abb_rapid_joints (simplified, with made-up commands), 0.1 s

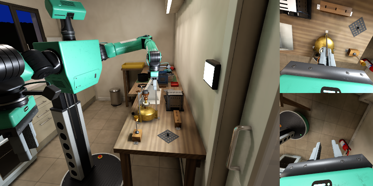R joints 129 93 -118 112 92 -102 -18, 424 -552 325, 0 -1 -100, 61 -79 0, 34. L joints 102 45 -109 113 -86 77 -100, 528 191 241, 0 0 -100, 22 -98 0, 4. Torso joints 771. Base. Camera 789 -705 566, -36 86 -36, 93 37 -5
T_ROB_R: MoveAbsJ [129.2,93.3,-117.5,111.9,92.0,-101.6,-18.5], v10, fine, tool0;
T_ROB_R: g_MoveTo 34.0;
T_ROB_L: MoveAbsJ [102.4,44.6,-108.6,113.2,-85.8,77.3,-100.4], v10, fine, tool0;
T_ROB_L: g_MoveTo 3.6;
Set_torso [770.6];
Set_base [0.0,0.0,0.0];

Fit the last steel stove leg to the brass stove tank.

T_ROB_L: MoveAbsJ [102.3,44.6,-108.6,113.2,-85.9,77.3,-100.4], v20, fine, tool0;
T_ROB_L: g_MoveTo 0.0;
Set_base [0.0,0.1,0.0];
